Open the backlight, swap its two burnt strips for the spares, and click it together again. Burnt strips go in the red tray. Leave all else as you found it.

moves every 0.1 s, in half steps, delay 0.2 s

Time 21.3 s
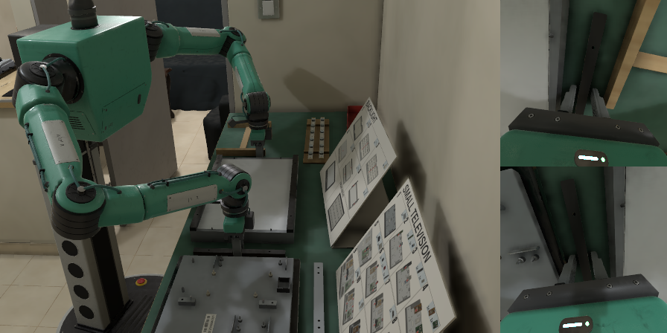C527 R482705521500600500511500599030e406634471 L499706658500600500510500600030e474619741

R498418497e505460486 L494410492499494498500
R495414487500500500484 L486408483500486500503
R491422456 L467432455500466500500e526492477
R484442424 L449462425501448502500e547514450
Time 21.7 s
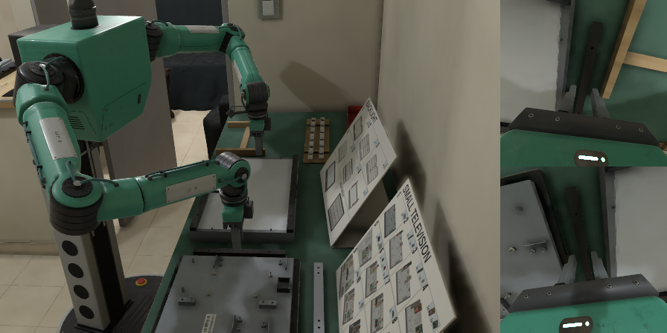C527 R482695521500600500511500599030e406629469 L498694657500600500508500600030e473615743

R480464399 L441484409501438502500e559530429
R475482387 L439494406500434500500
R474488383 L436498408500432500500
R474488383 L436498408498434501500
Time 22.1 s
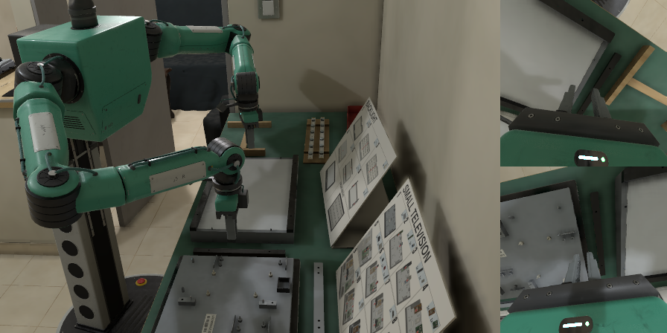C527 R479682507500600500511500599014e398621463 L489684644500600500475500597033e481616735

R474486386 L437498410498434501500
R476488394 L439500408500432500500
R482490418e473482491 L439500408500432500500
R488494443497500500500 L439498408498434501500
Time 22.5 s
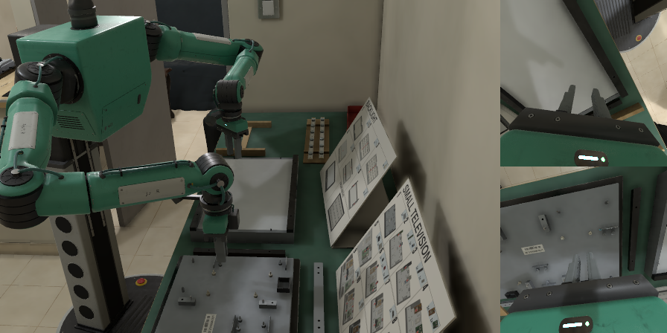C527 R474680482500600501511499599014e385617458 L477684624500600500432500574033e491627715

R493494472 L439498413498434501500
L444502419500438500500
L459514441499456498500
L476526466497474500500
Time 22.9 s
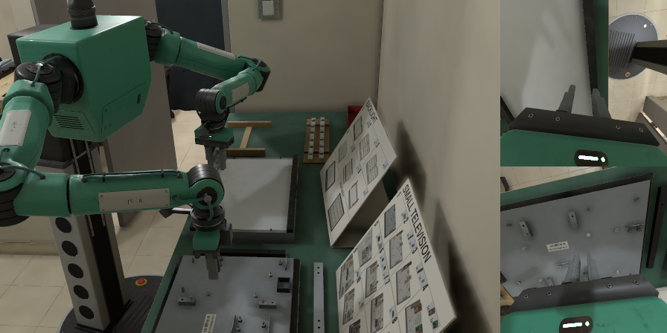C527 R471678469500600500511500599014e380614456 L464684604500600500406499533033e495638690

L489520489497488500500
hold
L498500504500500500500
hold
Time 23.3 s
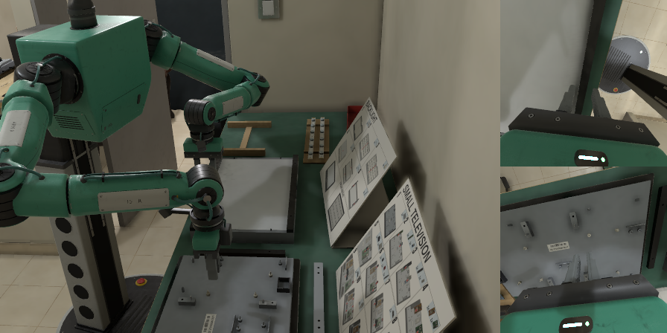C527 R471678469500600500511500599014e380614456 L458688595500600500401500510033e493645679

hold
R498498501 L498498501
L500498503
R500498503
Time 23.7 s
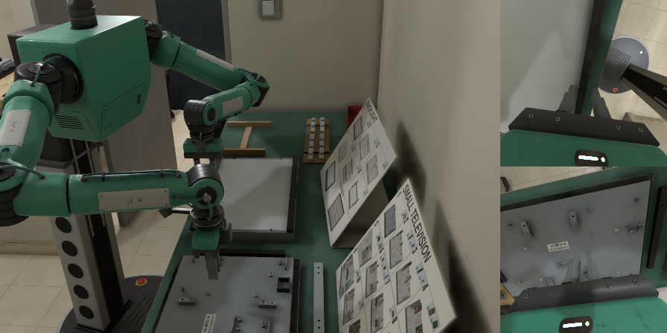C527 R471678469500600500511500599014e380614456 L458688595500600500401500510033e493645679

hold
L500498503
R498496504
hold
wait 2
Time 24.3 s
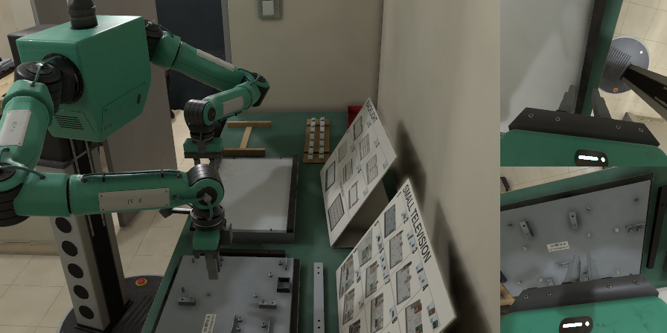C527 R471678469500600500511500599014e380614456 L458688595500600500401500510033e493645679

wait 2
L500514503
L498530504
R500498503 L499536506
L498530504
L500518503
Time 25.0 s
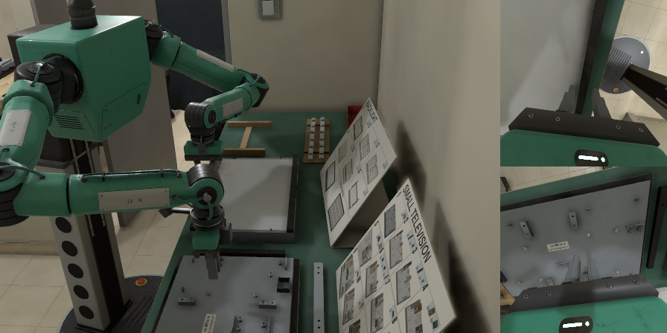C527 R471678469500600500511500599014e380614456 L458692595500600500401500510033e493647680

hold
hold
L500498503500500500467
hold
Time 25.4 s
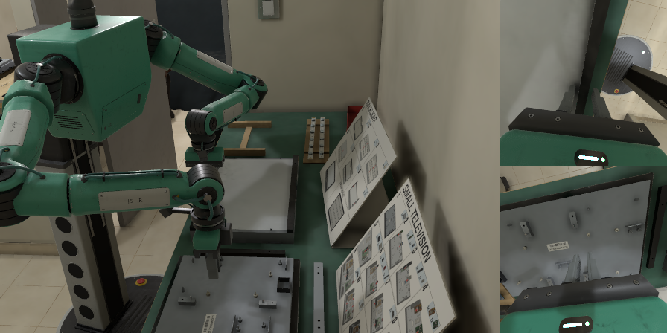C527 R472678469500600500511500599014e380614456 L458696595500600500401500510033e492648681

hold
hold
L498496501
L498490501
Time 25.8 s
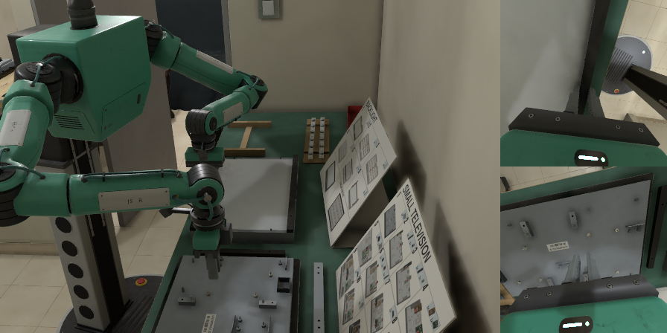C527 R471678469500600500511500599014e380614456 L458696595500600500401500510017e492648681

L498480501
L497476502
L498478504
L500486503
hold
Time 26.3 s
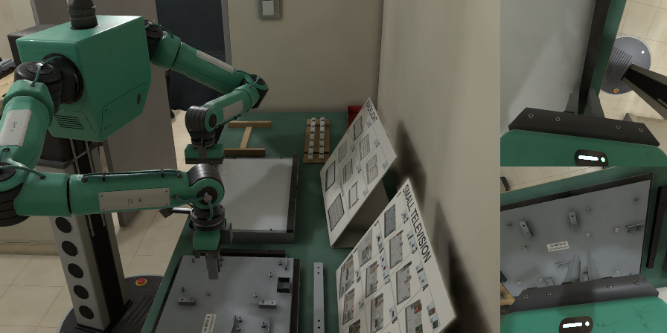C527 R472678469500600500511500599014e380614456 L458693595500600500401500510017e492647680

hold
L504472518
L511452537
L525462574
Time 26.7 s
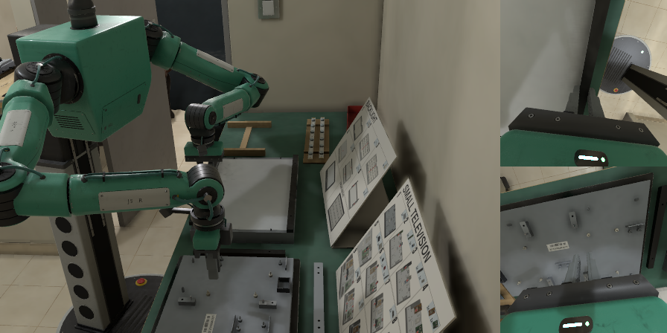C527 R472678469500600500511500599014e380614456 L458692595500600501401500510017e493646680

L535484607
L542496625
L543498626
L543500626500500500500
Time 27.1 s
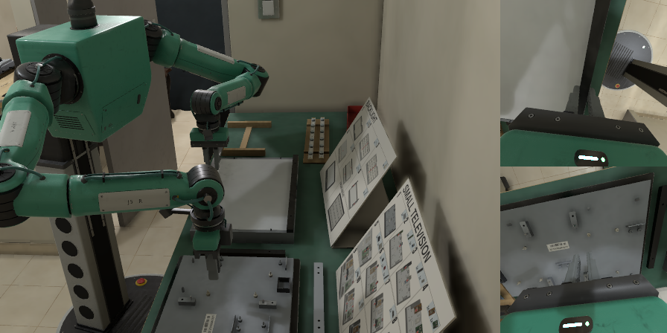C527 R472678469500600500511500599014e380614456 L463685609500600500401500510017e493640696

L543500624
L543498624
L543498624
L542500625
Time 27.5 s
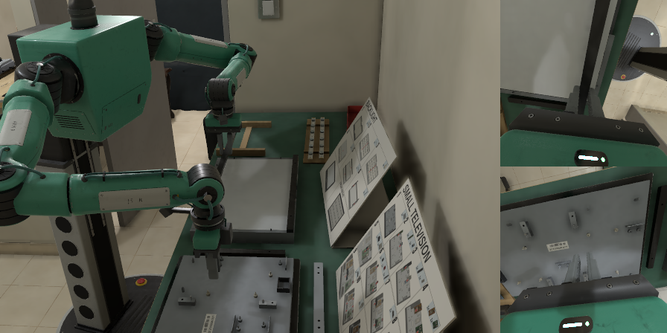C527 R472678469500600500511500599014e380614456 L472685636500600500401500511017e482629728

L545500625502500499500
L545498625
L543500624
L542500622
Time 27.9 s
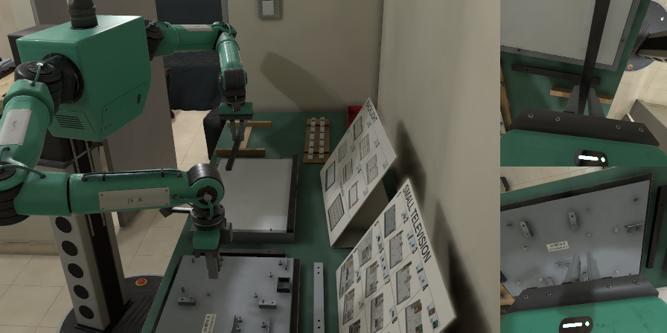C527 R472678469500600500511500599014e380614456 L482685662500600500401500511017e463613752

L543498624
L545498622
L543502616
L530520591
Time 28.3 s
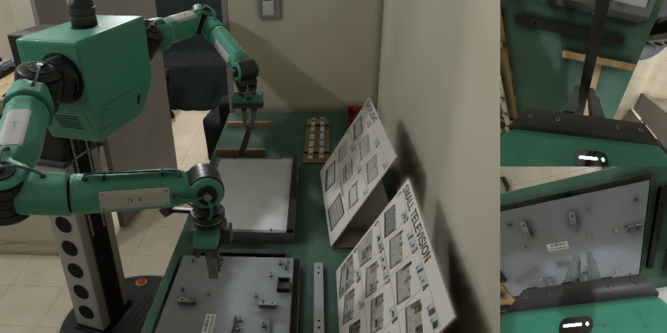C527 R472678469500600500511500599014e380615456 L491685689500600500401500511017e445598763

L518540559
L509554528
L502556509
L497546500
